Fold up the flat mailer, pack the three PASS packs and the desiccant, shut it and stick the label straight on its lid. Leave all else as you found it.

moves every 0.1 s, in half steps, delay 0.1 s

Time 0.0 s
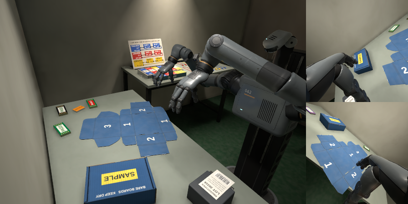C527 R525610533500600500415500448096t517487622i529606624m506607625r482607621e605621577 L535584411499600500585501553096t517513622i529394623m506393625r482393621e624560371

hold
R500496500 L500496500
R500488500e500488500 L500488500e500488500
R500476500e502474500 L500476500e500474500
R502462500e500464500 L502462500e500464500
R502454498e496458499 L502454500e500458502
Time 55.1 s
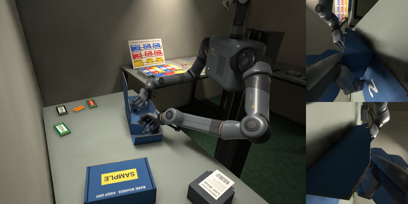C527 R472648517421558480515486402000t516538607i524551609m506545564r486543557e583617592 L492652461430571489525510404026t517476623i525433624m506435625r486434621e599599391

L468520499t500502500i500504500m500505500r500505500
L476518498i500504500m500505500r500505500
L488514498i500504500m500505500r500505500
L494512497i500504500m500505500r500505500
Rt508522486 L497512495i500504500m500505500r500505500
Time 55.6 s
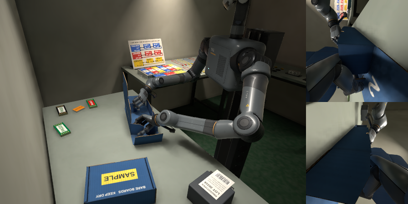C527 R472648517421558480515486402000t516538607i524551609m506545564r486543557e583617592 L487655461431571489525510404021t517479623i525439625m506443625r486442621e593599393

Li500505500m500505500r500505500
L499512496i500505500r500504500
Li499506500
Li499507499
Lt501481497i499510496m500505498
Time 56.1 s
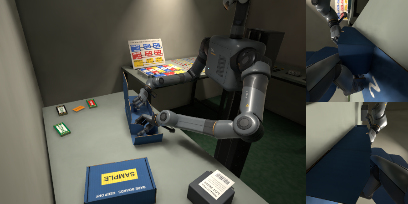C527 R472648517421558480515486402000t516537607i524551609m506545564r486543557e583617592 L487655462431571490525510404016t517479623i524444626m506448625r487448621e593599393

Lt503466489i499518491m500509495
Lt505458481i498520488m500513493r500504500
Lt505467484i499516491r501507496
Li499517491m500514493r501509496
hold
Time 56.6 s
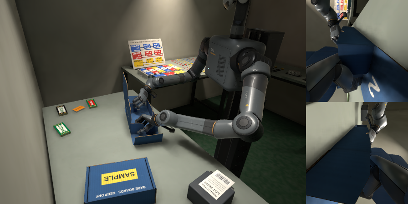C527 R472648517421558480515486402000t516537607i524551609m506545564r486543557e583617592 L486655462431572489525510404000t517465621i524452622m506451624r487449621e593599393

Lt505468484m500514492r501507497
Rt504512494i499487491 Li499518491
Rt499500500i500499500
Rt500499500i500501500
Rt500498500i500502500
Rt501498500i500502500
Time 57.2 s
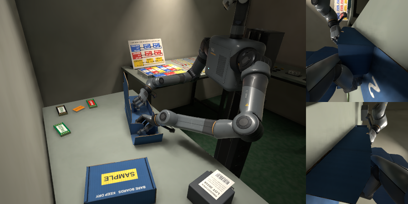C527 R472648518422559480515486402000t515536607i524551609m506545564r486543557e583617592 L487655462431572490525509404000t517466622i523453623m506452624r487450621e592598393

Rt500497500i500503500
Rt501492500i501510500m500499504r500499504
Rt501488500i502515500m500500506r500498506
Rt501489500i501513500m500500506r500498507
Rt501495500m500500506r500499505
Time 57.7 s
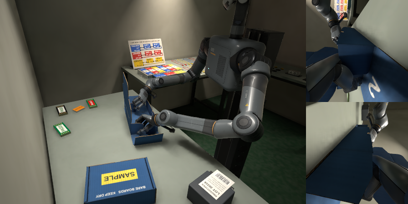C527 R472649518422559480515487402009t517528607i525562609m506544567r487541560e583617592 L487655462431572490525510404000t517466622i523453623m506452624r487450621e593598393

Rt501500500m500499505r500500504
Rt500501500
R502478500499500496500m500500502
R512438504498496489500
R525422508495492479500e489480529
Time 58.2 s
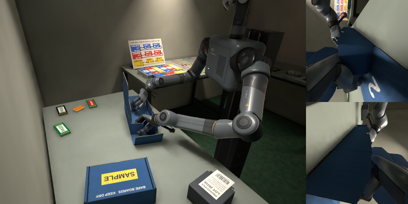C527 R472647518422560480514486402017t517523607i526569609m506544574r487541566e583617592 L487655462431572489525510404000t517466622i523453623m506452624r487450621e593598393

R532438513492486464500e480474533
R536456516489482456500e472470534 L499512494
R538466516489480454500e469470527 L499516496500498500500
R538472514488480451500 L499518494
R536474514488480451500 L499522494500500500500
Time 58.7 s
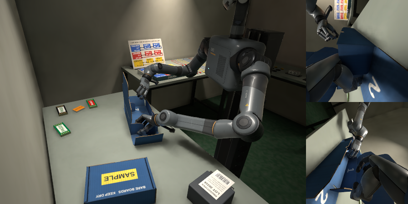C527 R482632521448579467520474406017t517523607i526569609m506544575r487541566e578610600 L487655462432572489525510404000t517466622i523453623m506452624r487451621e592598393

R536474514488480449500 L501524494500500498500
R534474516488480449500 L501526494501498496500t505466483i499517490m500512494
R534476516488480451500 L501530494501498496500
R534476514488480451500 L503534494501498494500
R525482510492486462500
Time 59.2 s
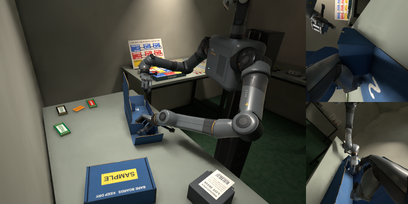C527 R495624525493588453520455413017t517523607i526569609m506544575r487541566e570605603 L487655462432573490525510404000t516466622i523454623m506453624r487451621e592598393

R507494505497492481500
R498500500499498494500
hold
hold
hold
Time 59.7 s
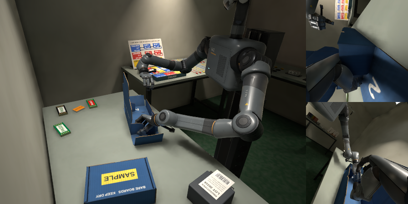C527 R499621526510586449518448416017t517523607i526569609m506544575r487541566e568604602 L487655462432573490525510404000t516466622i523454622m506453624r487451621e592598393

hold
R496504497
hold
R496504497
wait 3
Rt500498504i500504506m500500505r500499501
Rt499489512i501515514m500502520r500498514
Rt499475515i502528514m500522540r500508537
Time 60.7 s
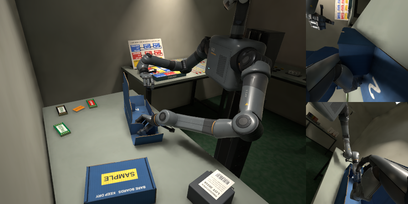C527 R500622526510586449518448416020t517522610i526572613m506544578r487540568e568604602 L487655462432573490525510404000t516466622i523454622m506453624r487451621e592598393

Rt500470509i503530506m500555542r497545551
Rt501477503m500553527r495561539
Ri501507499m500539507r496550515
Rt500495499i500502500m500517500r498526500
Rr499513497
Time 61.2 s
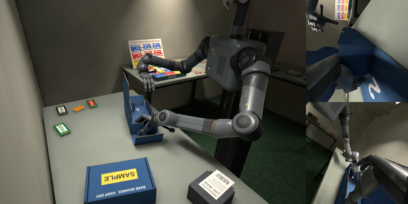C527 R500622526510586449518448416096t517489622i529606623m506602625r483598623e568604602 L487655462432573490525510404000t516466622i523454622m506453624r487451621e592598393

hold
hold
Rr500501500
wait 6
R510524502488500496500t500507502i500499501m500499500r500498500
R522550504481500495500t500513502i499493502m500493500r501493500
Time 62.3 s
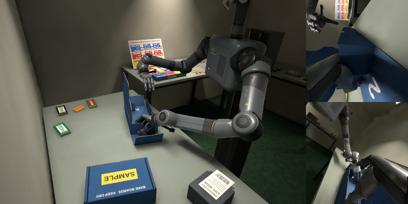C527 R500622526510586449518448416096t517487622i529606623m506607625r482607621e568604602 L487655462432573490525510404000t516466622i523454622m506453624r487451621e592598393

R512572504485500495500t500517501i499489501m500489499r501488500
R492578501i499486500m500489499r501488500
R464552494t500510500i499490500m500489500r501488500
R445520487t500511500i499490500m500487501r501488500
R439504476t500515500i499488500m500488500r501488500
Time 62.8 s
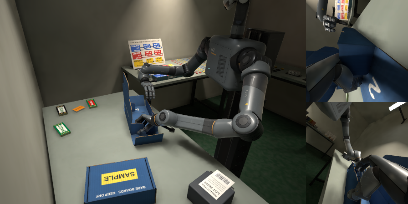C527 R500637526513579441516439422069t517506624i528590625m506593624r483592621e571610597 L487655462432573490525510404000t516466622i523454622m506453624r487451620e592598393

R447504467i499490500m500488500r501488500
R459502455i499489500m500488500r501489500
R475502445t499501500i500500499m500501500r500497500
R493504442t499501499i500501499m500504499
R511506445t500507498i500497499m500499499r500499500
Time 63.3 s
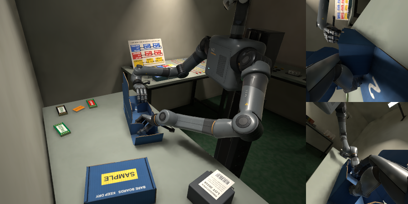C527 R489637517513580441516440422042t518517624i526575625m506576625r485575621e559609589 L486655462432573490525510404000t516466622i523454622m506453624r487452620e592598393

R528506452t500509499r500495500
R534500463 L503532492
R512468488t501505500i500497500m500498500r500498500e507496517 L503518492498498500500
R483436515504500501500t501505499i500497500m500497500 L503506492497498506500
R466448549514500502500t501506499i500496500m500497500 L503500494
